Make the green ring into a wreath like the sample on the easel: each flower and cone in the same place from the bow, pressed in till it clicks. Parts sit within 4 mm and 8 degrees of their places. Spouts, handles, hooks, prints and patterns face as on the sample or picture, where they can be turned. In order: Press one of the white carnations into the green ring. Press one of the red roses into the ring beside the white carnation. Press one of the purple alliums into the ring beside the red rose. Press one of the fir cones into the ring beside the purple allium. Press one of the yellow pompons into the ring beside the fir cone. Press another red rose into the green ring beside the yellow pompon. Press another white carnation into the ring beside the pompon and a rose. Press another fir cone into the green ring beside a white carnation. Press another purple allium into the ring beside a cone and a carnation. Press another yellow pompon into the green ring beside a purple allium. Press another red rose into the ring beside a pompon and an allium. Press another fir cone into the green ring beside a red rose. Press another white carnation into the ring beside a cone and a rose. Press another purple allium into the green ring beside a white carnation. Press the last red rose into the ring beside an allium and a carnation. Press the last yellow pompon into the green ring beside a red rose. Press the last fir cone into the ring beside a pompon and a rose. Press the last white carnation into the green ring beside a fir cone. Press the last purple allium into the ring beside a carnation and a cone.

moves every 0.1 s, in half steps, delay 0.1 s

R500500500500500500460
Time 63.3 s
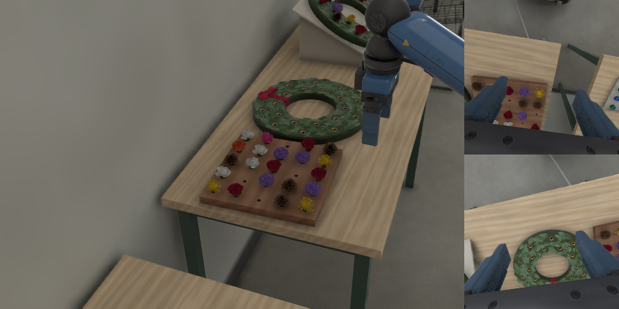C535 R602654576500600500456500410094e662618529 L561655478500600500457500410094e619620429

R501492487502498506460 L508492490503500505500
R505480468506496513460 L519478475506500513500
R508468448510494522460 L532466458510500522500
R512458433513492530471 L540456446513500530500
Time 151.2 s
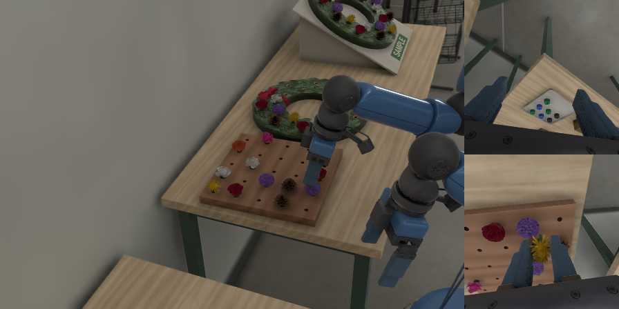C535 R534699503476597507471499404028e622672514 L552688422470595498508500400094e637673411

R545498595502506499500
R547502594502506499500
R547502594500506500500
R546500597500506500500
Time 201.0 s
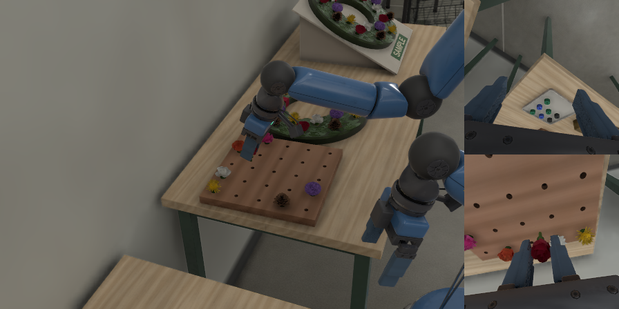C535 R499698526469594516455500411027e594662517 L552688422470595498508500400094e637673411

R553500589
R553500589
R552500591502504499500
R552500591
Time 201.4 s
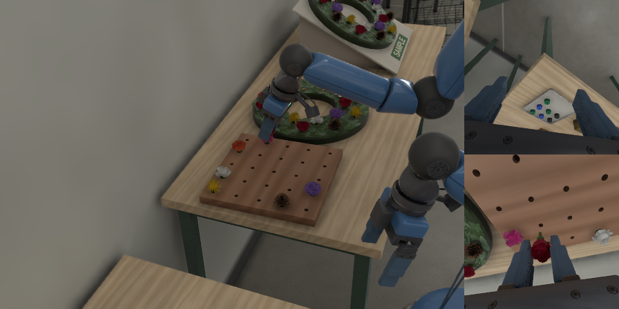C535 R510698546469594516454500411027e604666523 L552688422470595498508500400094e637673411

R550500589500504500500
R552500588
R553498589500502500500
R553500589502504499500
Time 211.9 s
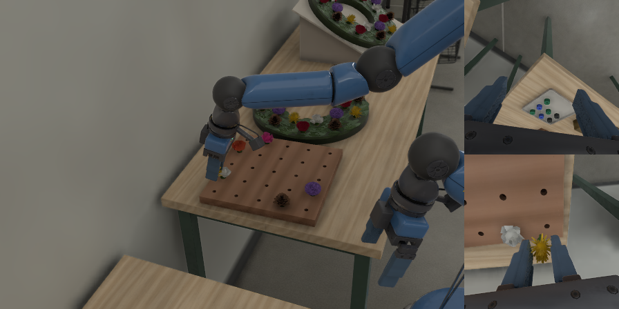C535 R477702516477597508469500405028e570642514 L552688422470595498508500400094e637673411

R558492596500506500500
R559500598500506500500
R558500596499506498500
R559500595499508498500
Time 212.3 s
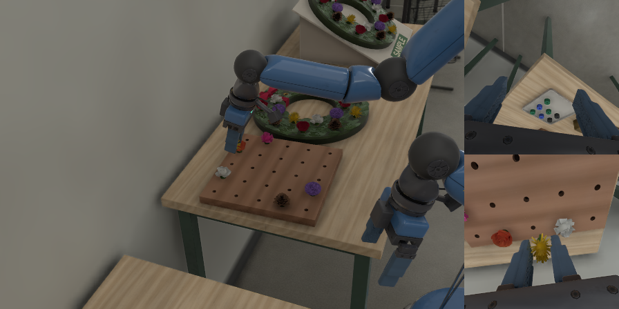C535 R489698536476597509464500407028e582653523 L552688422470595498508500400094e637673411

R559500595502508499500
R559502595502506499500
R558500596500506500500
R558500596500506500500
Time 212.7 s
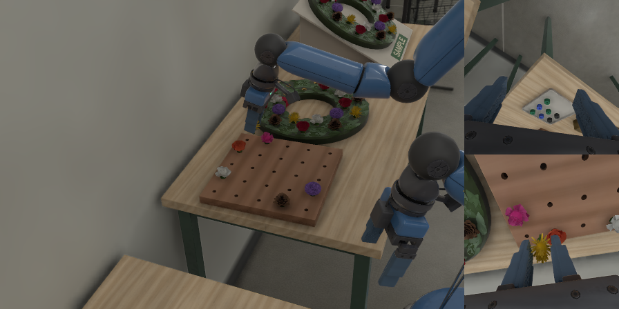C535 R502698556477597510460500408028e591658530 L552688422470595498508500400094e637673411

R559500595502506499500
R558500593502508499500
R558500593500508500500
R558500593500506500500
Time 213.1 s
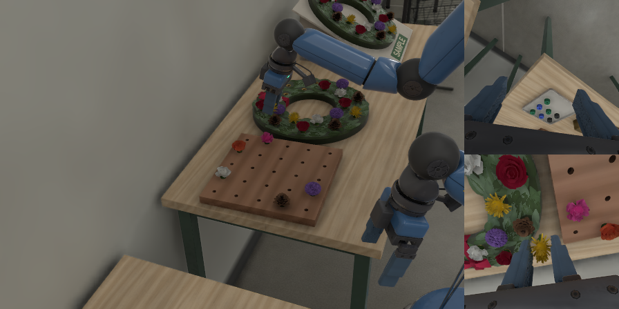C535 R515699578478597511455500411028e598661537 L552688422470595498508500400094e637673411

R556498594502506499500
R558498596502506499500
R558498596500506500500
R558500593500506500500
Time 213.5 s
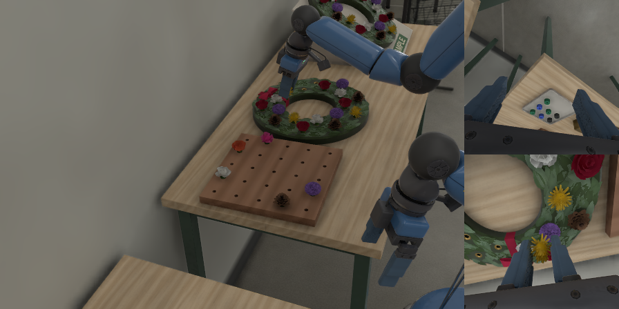C535 R527698598478597512451500413028e602661545 L552688422470595498508500400094e637673411

R558500593502508499500
R559498595502508499500
R556500594500506500500
R558502593500506500500
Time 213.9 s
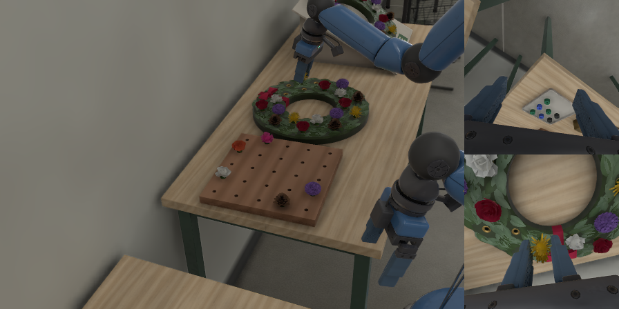C535 R540698619479597513447500415028e605658554 L552688422470595498508500400094e637673411

R552508583502506499500
R539516563
R523518535500502500500
R509508513
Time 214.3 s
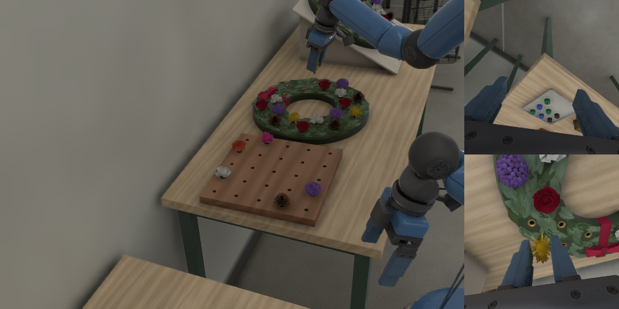C535 R551701637480597514444500417028e607654563 L552688422470595498508500400094e637673411

hold
hold
hold
hold
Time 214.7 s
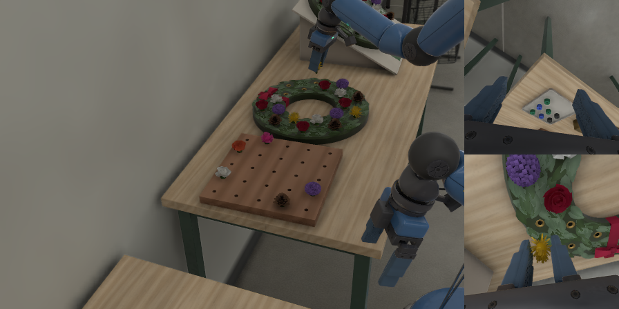C535 R552702639480597514443500418028e608654564 L552688422470595498508500400094e637673411

R500522500
R500544500500500500490
R501546497500500500490
R500536500501500502490
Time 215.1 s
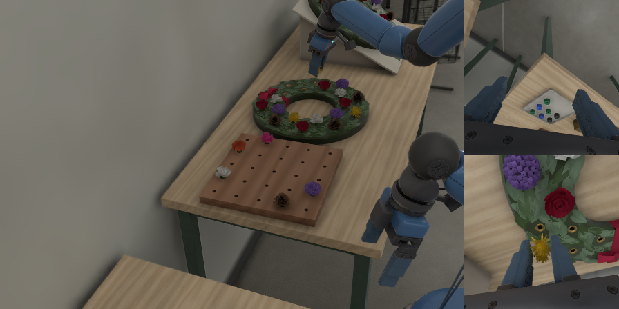C535 R552708639480597514443500418028e608654564 L552688422470595498508500400094e637673411

R500524500
R503514501
R502508499500500500490
R500508500
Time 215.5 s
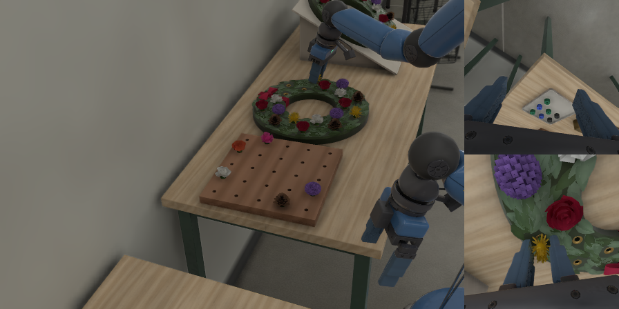C535 R552713639479597514443500418024e608654564 L552688422470595498508500400094e637673411

R500508500
R500508500
R502514499499500498493
R502518499
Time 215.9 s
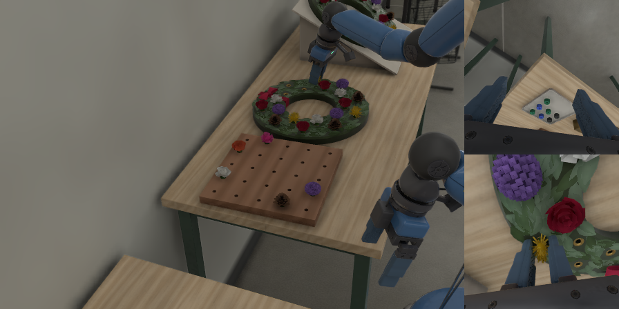C535 R552714639479597514443500418022e608654564 L552688422470595498508500400094e637673411

R502524499
R502530499
hold
R502532499
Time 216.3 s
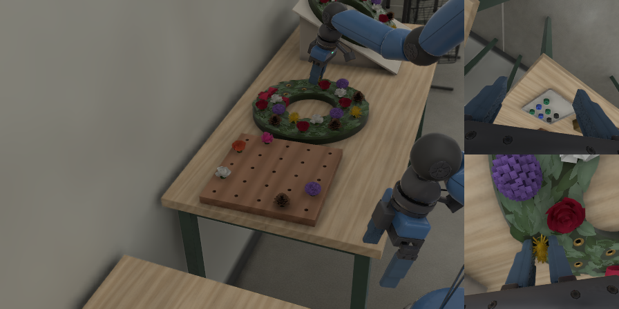C535 R552714639479597514443500418022e608653564 L552688422470595498508501400094e637673411

hold
hold
R502514499
R502498499
R502496499
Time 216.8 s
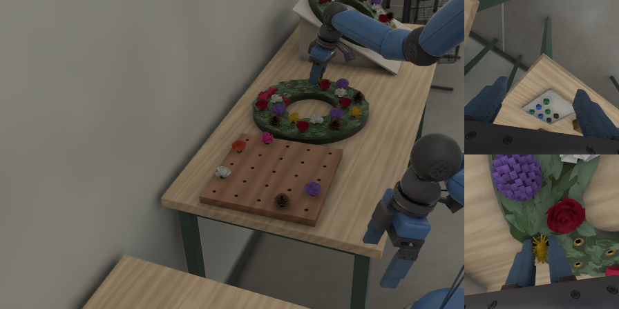C535 R552714639479597514443500418022e608654564 L552688422470595498508500400094e637673411

hold
R500494500
hold
R500496500
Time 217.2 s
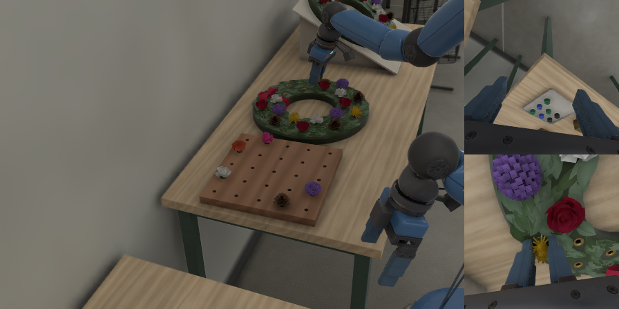C535 R552714639480597514443500418022e608654564 L552688422470595498508500400094e637673411

R500502500
R500508500503500501511
hold
hold
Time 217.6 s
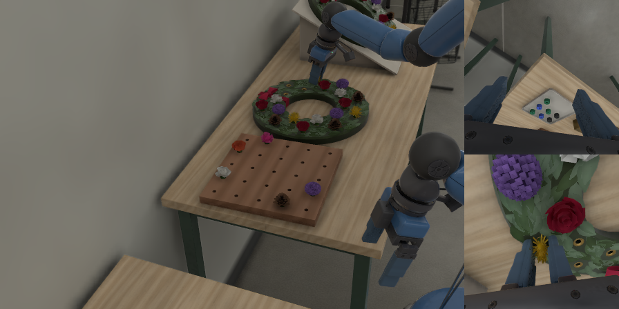C535 R552714639479597514443500418022e608654564 L552688422470595498508500400094e637673411

R502510499
hold
hold
R500500500499500498513
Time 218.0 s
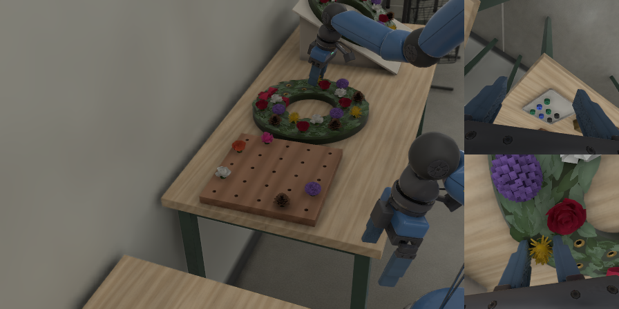C535 R552714639479597514443500418033e608654564 L552688422470595498508500400094e637673411

R500478500
R497450492500500500500
R491438460501496502500
R482444428501492502500
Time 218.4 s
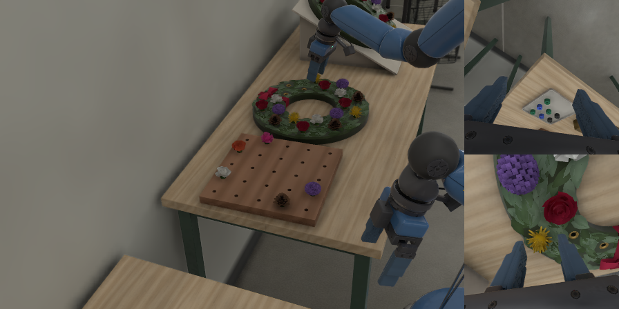C535 R552707637480597514444500417046e608654563 L552688422470595498508500400094e637673411

R475464406501488502500
R471486397501488502500
R471500393500488500500
R471502393498486501500
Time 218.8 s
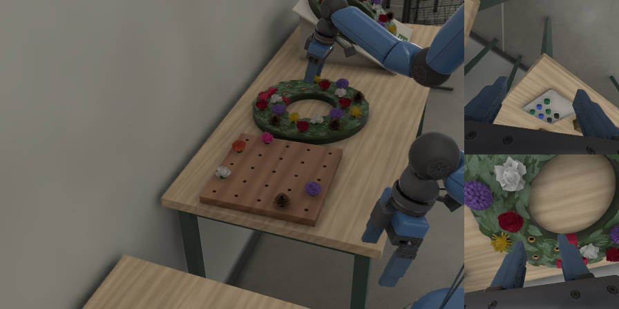C535 R546701617477596514451501413046e610661552 L552688422470595498508500400094e637673411

R472500394499486503500
R472500394501486502500
R472500394501486502500
R472500394499486503500
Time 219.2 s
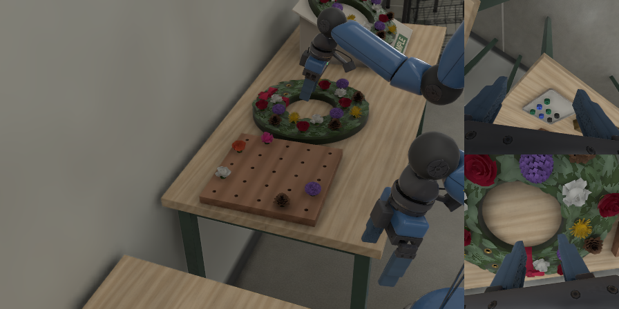C535 R540701593475596512460501408046e613667539 L552688422470595498508500400094e637673411

R471500393499488503500
R472500394499488503500
R472500394499486503500
R472500394499486503500
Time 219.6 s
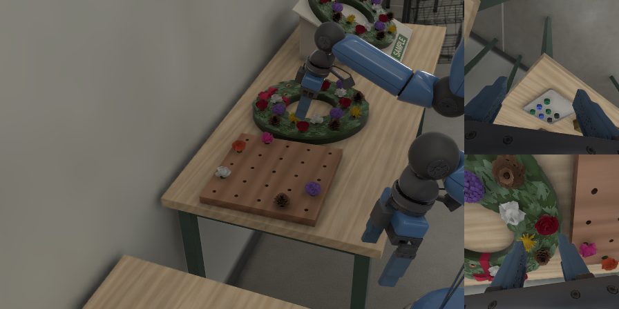C535 R534701570472596510469501405046e617670530 L552688422470595498508500400094e637673411

R472500394499488503500
R472500394499488503500
R472500394499486503500
R472500394498486501500
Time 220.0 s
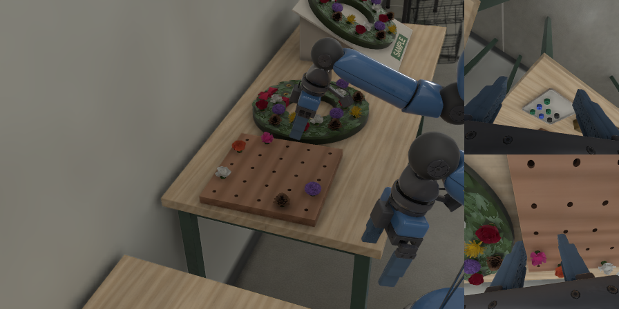C535 R528701546470595507478501402046e618671523 L552688422470595498508500400094e637673411

R472500394498486501500
R472500394499486503500
R472500394499488503500
R472498394499488503500
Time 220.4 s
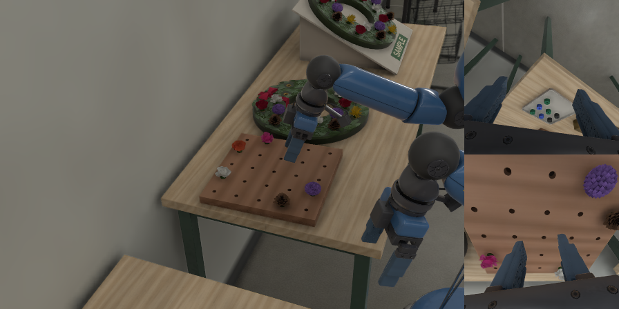C535 R521701523468595504488501401046e617671518 L552688422470595498508500400094e637673411

R472500394499486503500
R472502399499486503500
R478510419498490501500
R484514442498492501500
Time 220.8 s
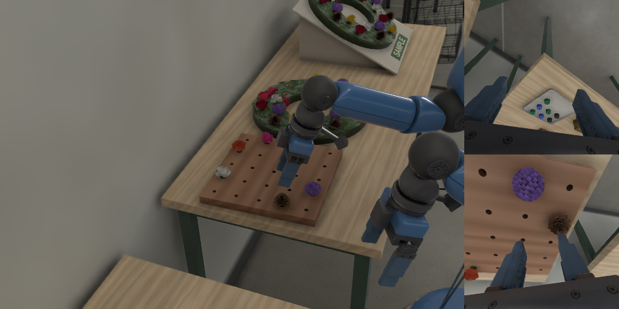C535 R515702500466594501498501400046e612669513 L552688422470595498508500400094e637673411

R492510469
R499502491
hold
hold
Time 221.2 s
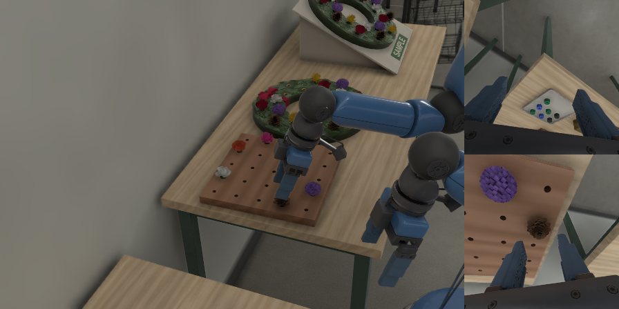C535 R514703495466594500501500400046e609668511 L552688422470595498508500400094e637673411

hold
hold
R498526501
R498548501
R500546500
